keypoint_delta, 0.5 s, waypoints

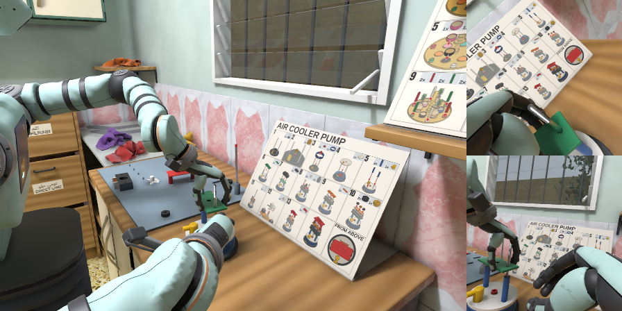R -47 300 452, -24 66 71, 70 -39 60, 12, tips 13 27 104, 18 52 106, 4 52 105. L -49 327 628, 6 99 -10, -90 2 -43, 43, tips 12 -11 104, 18 -66 105, 3 -67 105. Base. Camera 464, 0 32 95, 100 1 0

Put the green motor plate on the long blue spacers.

R501500501501498501495502496t500500500i500500500m499500499 L500518500513500506487500494t501487498i500508499m500505499 B500500499
